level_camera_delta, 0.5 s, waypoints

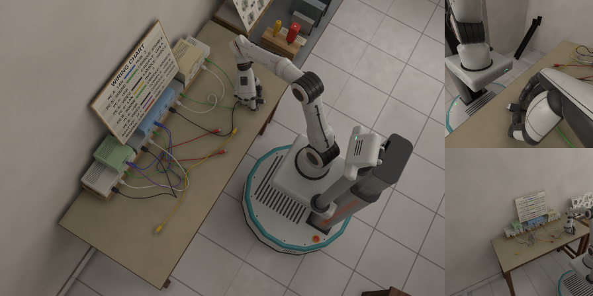R 283 1968 925, 44 90 -9, -20 -1 -98, 16, tips 24 40 155, 24 93 157, 9 61 105, -14 57 93, -31 55 85. Base. Camera 1973, 5 94 33, 100 -6 0

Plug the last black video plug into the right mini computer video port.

R501508499500500500493t500505500i500495500m500500500r500500500l501500499 B500500500
